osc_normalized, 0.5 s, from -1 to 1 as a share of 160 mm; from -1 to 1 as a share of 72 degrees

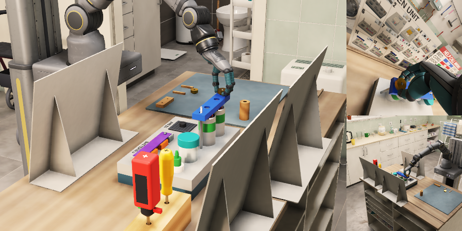R 624 -152 177, -1 1 -100, 87 -49 -2, 17, tips 6 25 103, 21 55 105, 6 55 105. Base. Camera 1119 -1451 689, -41 82 -39, 90 44 -1

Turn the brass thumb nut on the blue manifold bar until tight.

[0.004, 0.005, 0.009, -0.005, -0.002, -0.136, 0.99, 0.014, -0.009, 0.003, 0.000, 0.000, 0.000, 0.000, 0.006, 0.003, 0.000, 0.000, 0.000]
